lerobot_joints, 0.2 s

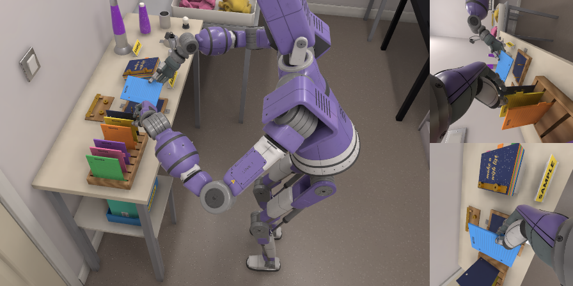R joints 54 50 -36 97 62 -53 135, 594 -206 969, 55 80 -25, 25 -44 -86, 0, tips 17 39 124, 21 53 126, 4 51 125, -12 48 122. L joints 61 36 -40 103 67 -50 -71, 577 57 1016, 74 -15 -66, 11 99 -9, 13, tips 14 -32 125, 23 -61 125, 6 -61 125, -10 -40 66. Torso joints 477. Base. Camera 183 949 2012, 8 -64 -77, -99 -14 2
{"right_j1.pos": 53.7, "right_j2.pos": 50.5, "right_j3.pos": -36.4, "right_j4.pos": 96.8, "right_j5.pos": 62.3, "right_j6.pos": -53.3, "right_j7.pos": 135.3, "right_grip.pos": 0, "right_thumb_x.pos": 16.5, "right_thumb_y.pos": 39.0, "right_thumb_z.pos": 123.7, "right_index_x.pos": 21.3, "right_index_y.pos": 52.9, "right_index_z.pos": 126.3, "right_middle_x.pos": 3.6, "right_middle_y.pos": 51.1, "right_middle_z.pos": 124.6, "right_ring_x.pos": -11.8, "right_ring_y.pos": 47.8, "right_ring_z.pos": 121.7, "left_j1.pos": 61.4, "left_j2.pos": 35.9, "left_j3.pos": -40.3, "left_j4.pos": 103.0, "left_j5.pos": 66.8, "left_j6.pos": -49.6, "left_j7.pos": -70.9, "left_grip.pos": 14, "left_thumb_x.pos": 14.4, "left_thumb_y.pos": -32.5, "left_thumb_z.pos": 124.6, "left_index_x.pos": 23.4, "left_index_y.pos": -60.8, "left_index_z.pos": 125.4, "left_middle_x.pos": 6.1, "left_middle_y.pos": -60.7, "left_middle_z.pos": 125.1, "left_ring_x.pos": -9.9, "left_ring_y.pos": -40.5, "left_ring_z.pos": 65.8, "t1.pos": 476.5, "forward.pos": 0.0, "left.pos": 0.0, "turn_left.pos": 0.0}

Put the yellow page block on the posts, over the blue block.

{"right_j1.pos": 54.4, "right_j2.pos": 48.6, "right_j3.pos": -35.9, "right_j4.pos": 89.1, "right_j5.pos": 72.7, "right_j6.pos": -54.2, "right_j7.pos": 127.9, "right_grip.pos": 0, "right_thumb_x.pos": 15.6, "right_thumb_y.pos": 70.0, "right_thumb_z.pos": 107.6, "right_index_x.pos": 19.0, "right_index_y.pos": 29.2, "right_index_z.pos": 115.0, "right_middle_x.pos": 4.1, "right_middle_y.pos": 47.1, "right_middle_z.pos": 122.8, "right_ring_x.pos": -11.5, "right_ring_y.pos": 42.3, "right_ring_z.pos": 118.8, "left_j1.pos": 61.4, "left_j2.pos": 35.9, "left_j3.pos": -40.3, "left_j4.pos": 103.1, "left_j5.pos": 66.7, "left_j6.pos": -49.7, "left_j7.pos": -70.8, "left_grip.pos": 13, "left_thumb_x.pos": 14.5, "left_thumb_y.pos": -32.6, "left_thumb_z.pos": 123.8, "left_index_x.pos": 22.8, "left_index_y.pos": -59.9, "left_index_z.pos": 124.8, "left_middle_x.pos": 6.0, "left_middle_y.pos": -60.6, "left_middle_z.pos": 124.5, "left_ring_x.pos": -10.0, "left_ring_y.pos": -40.5, "left_ring_z.pos": 65.9, "t1.pos": 476.5, "forward.pos": 0.0, "left.pos": 0.0, "turn_left.pos": 0.0}
